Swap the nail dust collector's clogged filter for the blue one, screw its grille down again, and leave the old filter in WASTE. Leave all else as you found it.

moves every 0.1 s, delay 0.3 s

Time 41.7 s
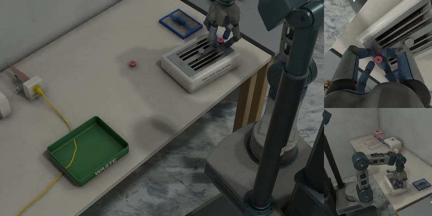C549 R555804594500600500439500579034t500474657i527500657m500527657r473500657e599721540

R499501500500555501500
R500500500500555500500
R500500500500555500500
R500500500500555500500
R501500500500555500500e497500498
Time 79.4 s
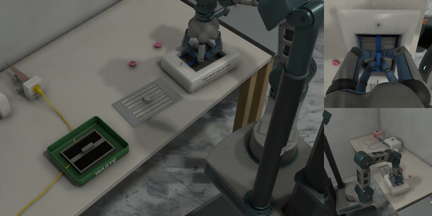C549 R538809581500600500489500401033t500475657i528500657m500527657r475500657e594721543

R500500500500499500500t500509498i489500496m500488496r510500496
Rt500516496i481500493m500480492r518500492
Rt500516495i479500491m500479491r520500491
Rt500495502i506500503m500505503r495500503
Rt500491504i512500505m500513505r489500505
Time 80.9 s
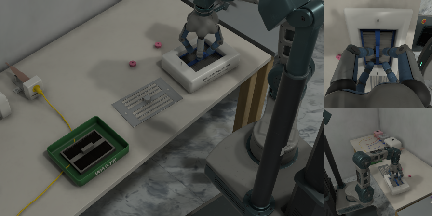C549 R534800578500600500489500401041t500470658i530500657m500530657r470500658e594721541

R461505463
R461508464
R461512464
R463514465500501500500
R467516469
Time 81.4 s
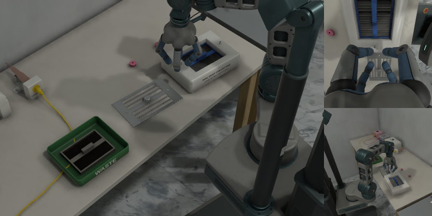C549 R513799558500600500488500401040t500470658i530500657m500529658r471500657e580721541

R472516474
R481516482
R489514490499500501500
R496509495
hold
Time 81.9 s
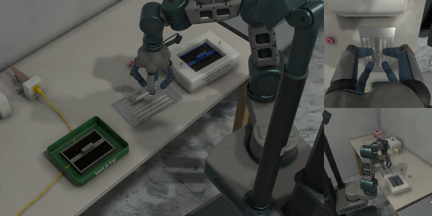C549 R496807542501600501488501401040t500470658i530500657m500529658r471500657e564723539

R500500500
hold
hold
hold
R499507502
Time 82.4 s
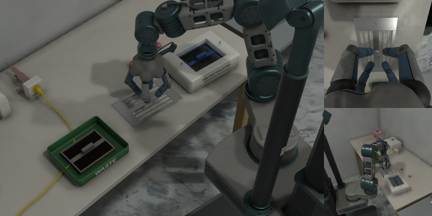C549 R494811540500600500487500401040t500470658i530500657m500529658r471500657e563724539

R498513504t500506500i496500500m500495500r505500500
R498516504500499500500
R499515502t500506500i496500500m500495500
R500512501t500506500i496500500m500495500r505500500
R500508500t500506500i496500500m500495500r505500500
R500504500t500506499i496500500m500495500
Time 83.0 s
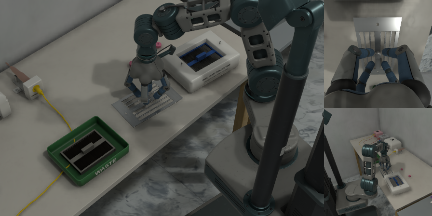C549 R493816541500600500488500401031t500475658i527500657m500525658r474500657e560725539

Rt500506499i496500500m500495500r505500500
Rt500501500i496500500m500495500r504500500
Ri496500500m500499500r504500500
Ri496500500r505500500
Rt500502499i499500500m500497499r501500500
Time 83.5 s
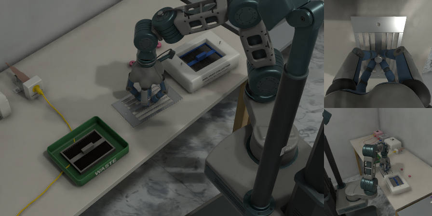C549 R493819541500600500488500401018t500483658i521500657m500520658r481500657e559725540

Rt500508497i492500496m500488495r509500496
Rt500513493i483500491m500479490r517500490
Rt500516491i478500487m500475485r523500486
Ri479500488m500475486r522500487
R500498500
R501488500i480500489
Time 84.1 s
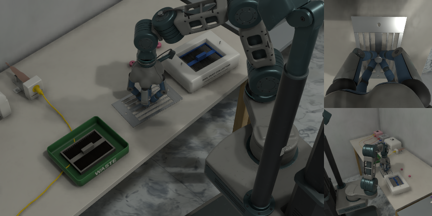C549 R493819541500600500488500401016t500484657i518500657m500519658r483500657e559725540

R502476501t500514493
R506462505
R511454511
R520455518
R528461524
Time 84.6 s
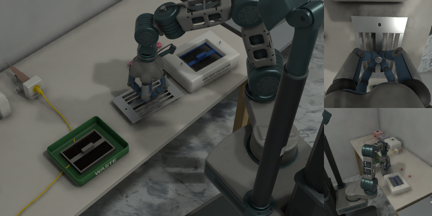C549 R494809542500600500488500401016t500484657i518500657m500519658r483500657e564723540

R535471530
R538481534
R541490537
R542497538
R542504537
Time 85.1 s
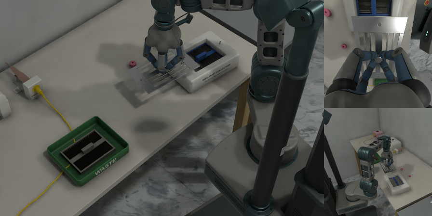C549 R510791556499600500488500401016t500484657i518500657m500519658r483500657e580721541

R541509536
R536512531
R529514526
R519513517
R511510509
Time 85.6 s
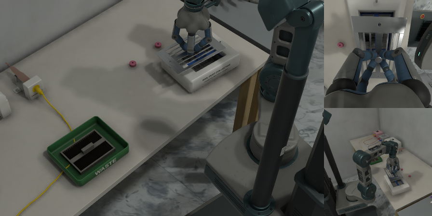C549 R532794576500600499488499401016t500484657i518500657m500519658r483500657e594721540

R505506504
R502503502i480501489r522501487
hold
hold
hold
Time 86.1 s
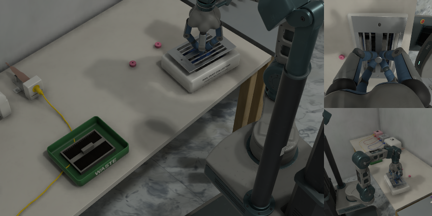C549 R538799581500600500488500401016t500484657i518500657m500519658r483500657e596721540

R507497495500496500500i480501489m499475486r522501487
R513495490500492500500t500513493i480501489r522501486
R513498490500490500500i480501489m499475485r522501486
R508503494500491500500i480501489m499475485r522501487
R503503497500494500500i480501489m499475485r522501487
R502501498i480501489m499475486r522501487
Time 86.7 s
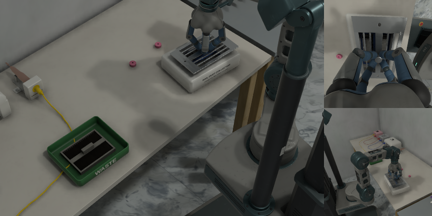C549 R541798578500600500496500400016t500484657i518500657m500518658r484500657e600721537

Ri480501489m499475486r522501487
R500500500500500500500i480501489m499475486r522501487
Ri480502489m499475486r522501487
Ri480502489m499475486r522502487
Ri480502489m499475486r522502487
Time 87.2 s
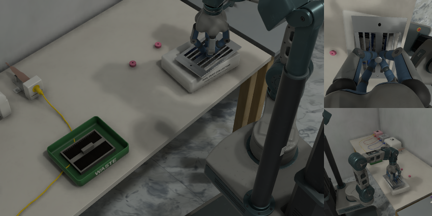C549 R543799577500600500504500400016t500484657i518500657m500518658r484500657e601721537

Ri480502489m499475486r522502487
Ri480502489m499475486r522502487
Ri480502488m499475485r522502487
R500500500500501500500i480502488m499475485r522502487
R499500502500503500500i480502488m499475485r522502487
R497500503500504500500i480502489m499475485r522502487
R496500503500504500500i480502489m499475485r522502487
R496500503500504500500i480502489m499475485r522502487
R496500503500505500500i480502489m499475485r522502487
R495500503500505500500i480502489m499475485r522502487e497501506
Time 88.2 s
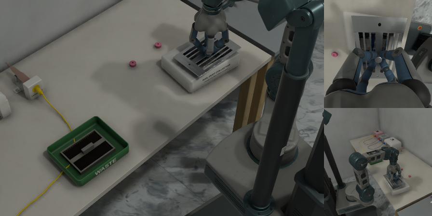C549 R542799578500600500498500400016t500484657i518500657m500518658r484500657e600721537

R495500503500504500500i480502489m499475485r522502487
R497501504500503500500i480502489m499475485r522502487
R496501504i480502489m499475485r522502487
R496501503i480502489m499475485r522502487
R496501502i480502489m499475485r522502487
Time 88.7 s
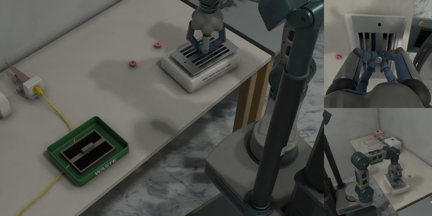C549 R539799580500600500491500400016t500484657i518500657m500518658r484500657e598721540

R496503502i480502489m499475485r522502487
R498504502i480502489m499475485r522502487
R500504501i480502489m499475485r522502487
R500505500i480502489m499475485r522502487
R500505500i480502489m499475485r522502487
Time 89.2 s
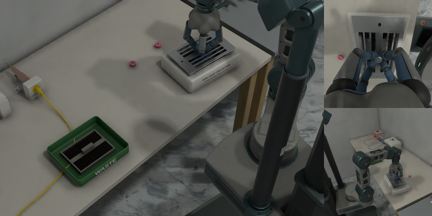C549 R538801581500600500490500400016t500484657i518500657m500518658r484500657e596721541

R500505500i480502489m499475485r522502487
R500505500t500510496i485502492m499481490r517502491
R500503500t500503498i495501497m500493497r506501497
R500501500t500499500i501500500m500501500r499500500
Rt500497500i503500500m500503500r497500500
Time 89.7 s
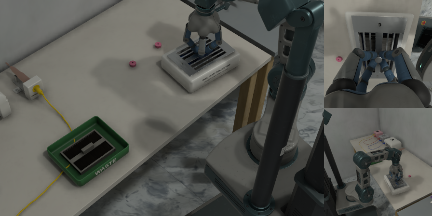C549 R538804581500600500490500400016t500484657i518500657m500518658r484500657e595721542

Rt500495500i505500500m500505500r495500500
Rt500488500i512500500m500512499r488500500
Ri509500500m500510499r490500500
Rt500491500
Ri501500500
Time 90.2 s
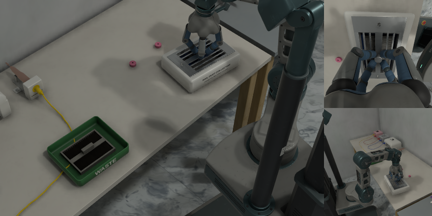C549 R538804581500600500490500400027t500477657i524500657m500523658r478500657e595721542

R500492500m500500501
R499483500500499500500m500499500r501500500
R492481500500496500500t500506498i491500497m500490497r510500497
R482484501500493500500t500502500i500500501m500499499r500500501
R468490501500492500500t500505498i494500498m500492497r507500497
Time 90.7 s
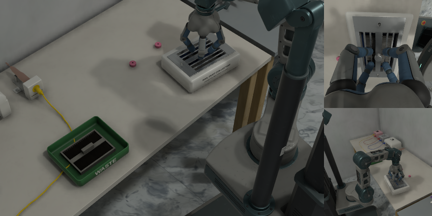C549 R537800581500600500491500400043t500468657i529500657m500530658r471500657e596721541

R456496501500492500500t500499501i504500501m500504501r495500501
R449503501500493500500t500499501i503500501r496500501
R447507501500493500500m500505502
R448510501500492500500
R448512501501492500500
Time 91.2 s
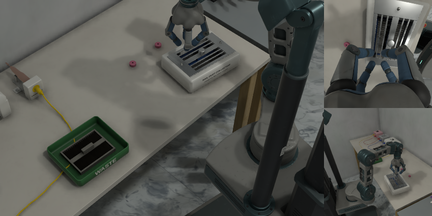C549 R519796582500600500505500400037t500472657i527500656m500527656r473500656e581723547

R450515501501492501500
R451517501500492501500i501500500
R458518502500492501500
R466518501501492501500
R478516501501493501500
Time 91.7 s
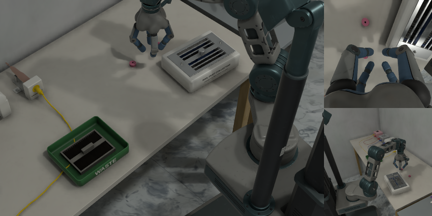C549 R491803582501600499520499402040t500471657i529500657m500529657r471500657e556729553

R488513501501493501500
R495508500500495501500
hold
hold
hold
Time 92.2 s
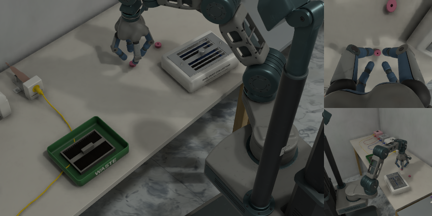C549 R480811582500600500532500405040t500471657i529500657m500529657r471500657e545734554

R500510500t500505500i496500500m500495500r505500500
R500520501
R500521501t500505500i495500500m500495500r505500500
R500515500t500505500i495500500m500495500r505500500
R501508499t500505500i495500500m500495500r505500500
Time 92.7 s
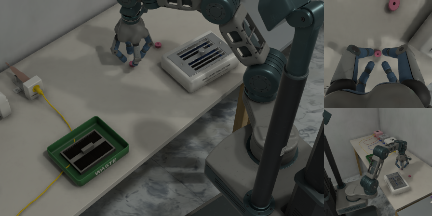C549 R480815583500600500532500405033t500474657i527500657m500526657r474500658e545735555

Rt500505500i495500500m500495500r505500500
Rt500505500i495500500m500495500r505500500
Rt500503500i495500500m500499500r505500500
Rt500501499i499500499m500498499r502500499
Rt500505497i493500497m500492496r508500496
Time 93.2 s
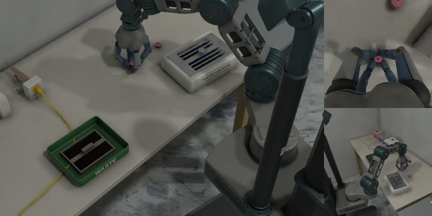C549 R480820582500600500532500405021t500481658i521500658m500521658r480500658e544736555

Rt500509496i488500494m500485493r513500493
Rt500510495i485500492m500483492r516500492
Rr515500492
hold
R500498500
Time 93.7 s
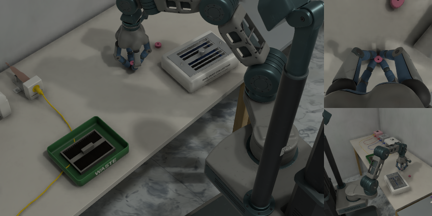C549 R480819582500600500532500405018t500482657i519500657m500519657r482500657e544736555

R501491500500498500500
R503482499500496500500
R510473497500494500500
R518467493500493500500
R528467490500493500500
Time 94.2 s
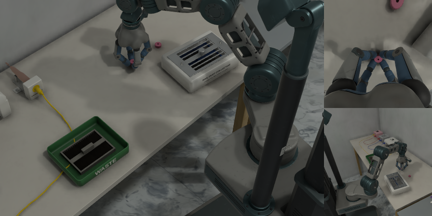C549 R481816582500600500535500406018t500482657i519500657m500519657r482500657e546735555

R535471488500492499500
R540476486500492499500
R543481484500493499500
R544486484499493500500
R542490485499492500500
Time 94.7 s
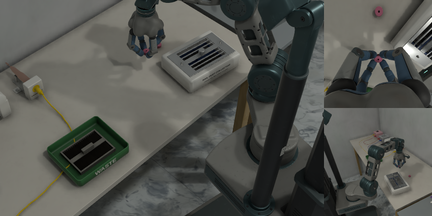C549 R496800577500600500548501412018t500482657i519500657m500519657r482500657e563726549

R537495487500492499500
R531499489500493499500
R521502493499493499500
R512504496499493499500
R505504498
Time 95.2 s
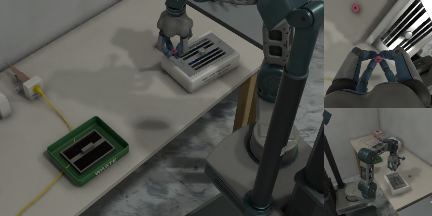C549 R517795569499600501560501420018t500482657i519500657m500519657r482500657e584721542

R503502499
R501500500500500500500
R500500500
hold
hold
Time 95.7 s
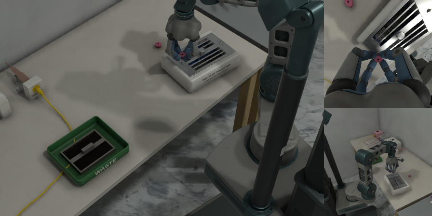C549 R521796568500600500565500424018t500482657i519500657m500519657r482500657e587721542

R500501500
R499504500
R499505500
R500505501
R500505500
R500506500
R500506500
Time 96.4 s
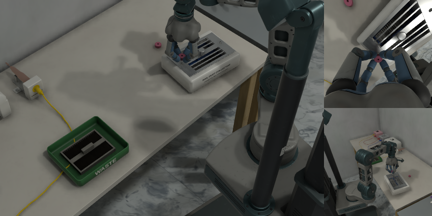C549 R521798568500600500565500424018t500482657i519500657m500519657r482500657e587721542

R500505500
R500505500
R500506500
R500506500
R500505500
